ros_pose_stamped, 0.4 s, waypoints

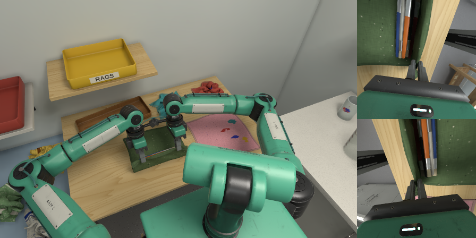R 479 -79 79, -29 1 -96, 96 -1 -29, 8. L 481 82 79, -31 0 -95, -95 0 31, 8. Base. Camera -68 157 921, 61 -27 -74, -39 -92 1
right_pose: {position: {x: 0.4794, y: -0.0785, z: 0.0787}, orientation: {x: -0.704, y: -0.695, z: 0.101, w: 0.109}}
right_gripper: {position: 0.0078}
left_pose: {position: {x: 0.4807, y: 0.0816, z: 0.0795}, orientation: {x: 0.697, y: -0.699, z: -0.110, w: 0.113}}
left_gripper: {position: 0.0076}
base: {forward: 0.0000, left: 0.0000, turn_left: 0.000}

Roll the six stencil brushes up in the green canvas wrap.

right_pose: {position: {x: 0.5087, y: -0.0793, z: 0.0733}, orientation: {x: -0.694, y: -0.685, z: 0.155, w: 0.160}}
right_gripper: {position: 0.0068}
left_pose: {position: {x: 0.5092, y: 0.0815, z: 0.0738}, orientation: {x: 0.688, y: -0.689, z: -0.160, w: 0.162}}
left_gripper: {position: 0.0070}
